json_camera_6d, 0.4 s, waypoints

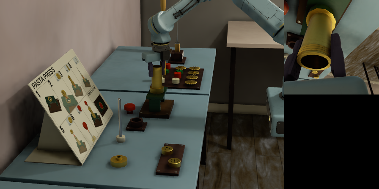R 76 -90 1886, 2 94 34, 89 -18 43, 41. Camera 727, -2 -94 -34
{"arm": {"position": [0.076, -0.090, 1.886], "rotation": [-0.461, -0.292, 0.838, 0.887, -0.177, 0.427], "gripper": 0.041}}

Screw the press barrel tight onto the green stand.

{"arm": {"position": [0.077, -0.091, 1.884], "rotation": [-0.386, -0.312, 0.868, 0.922, -0.150, 0.356], "gripper": 0.031}}
